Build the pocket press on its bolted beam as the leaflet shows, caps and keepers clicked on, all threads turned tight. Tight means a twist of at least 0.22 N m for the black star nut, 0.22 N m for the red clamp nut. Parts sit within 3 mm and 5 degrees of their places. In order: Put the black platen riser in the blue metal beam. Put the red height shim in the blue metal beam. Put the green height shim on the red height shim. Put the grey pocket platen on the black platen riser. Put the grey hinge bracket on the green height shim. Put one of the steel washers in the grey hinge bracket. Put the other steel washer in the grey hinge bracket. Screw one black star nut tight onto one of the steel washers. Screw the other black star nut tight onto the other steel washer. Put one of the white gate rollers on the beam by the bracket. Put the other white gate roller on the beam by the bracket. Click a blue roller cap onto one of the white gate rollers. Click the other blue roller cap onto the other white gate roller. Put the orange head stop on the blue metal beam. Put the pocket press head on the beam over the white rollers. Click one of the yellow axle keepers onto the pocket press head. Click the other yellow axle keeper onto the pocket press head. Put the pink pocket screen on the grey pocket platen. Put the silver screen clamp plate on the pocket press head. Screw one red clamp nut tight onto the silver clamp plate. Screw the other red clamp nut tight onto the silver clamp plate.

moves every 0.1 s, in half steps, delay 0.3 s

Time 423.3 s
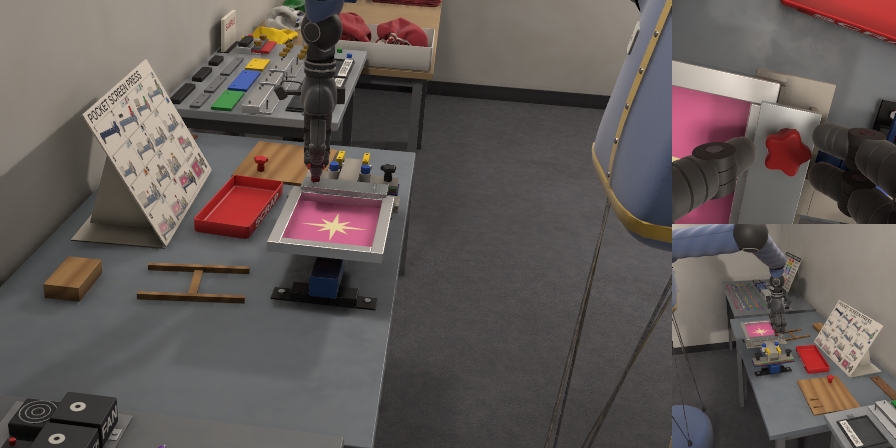C524 R497654664501600500498500600037t500469676i515529678m485529678e556523742

Rt500504500i500495500m500494500
Rt500504500i500495500m500494500
Rt500501500i500499500m500499500
Rt500510496i500493497m500492496
Rt500520491i500485494m500484493
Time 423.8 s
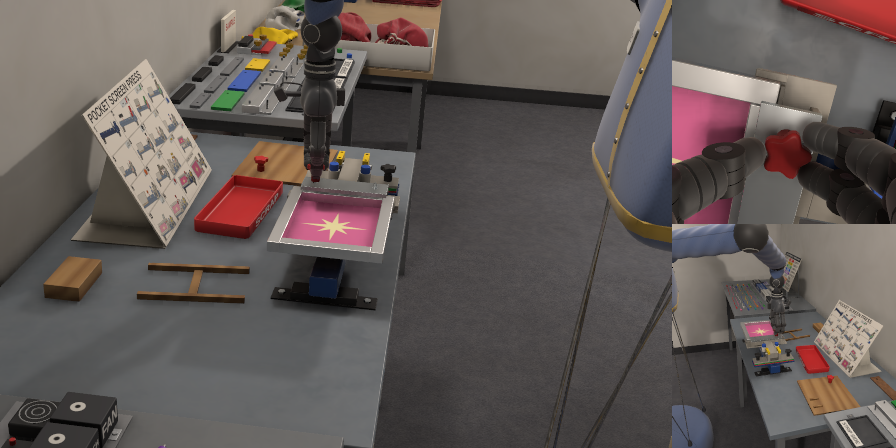C524 R497655664501600500498500600023t500476677i515522678m485520679e556524742

Rt500528487i500478491m500478490
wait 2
R500496498500540500500e504506504
R500496498500580500500
R500496498500600500500e505514507
R500496498500602500500
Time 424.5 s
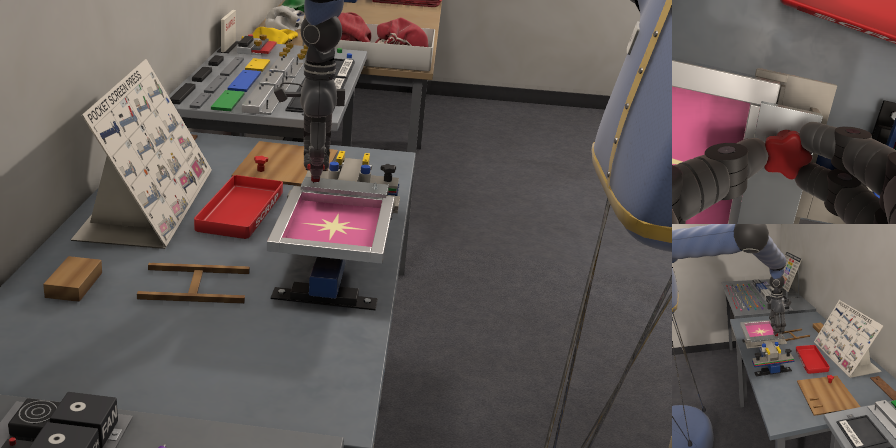C524 R497655664501600500498500600019t500478676i515520677m485519677e556524742

R500496498500602500500
R500496500502600500500
R500496500502600500500e503514506
R500496498500600500500
R502496500500602500500
